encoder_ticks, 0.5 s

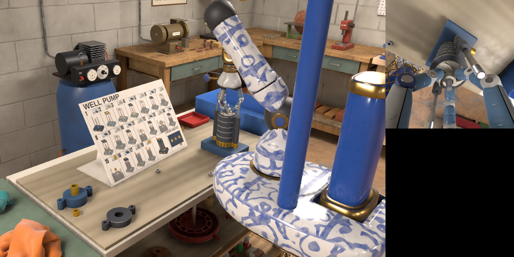R joints -18 40 -68 109 42 61 22, 419 -227 205, 0 0 -100, 1 -100 0, 25, tips 0 -20 147, 16 9 146, -20 11 146. Torso joints 578. Base. Camera -420 961 737, 60 -70 -40, -75 -66 4
1844,2498,1279,3291,2526,2744,2296,25,0,-20,147,16,9,146,-20,11,146,578,0,0,2048

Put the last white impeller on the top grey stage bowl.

1832,2482,1261,3279,2505,2766,2310,42,0,-29,146,27,15,146,-26,15,146,578,0,0,2048
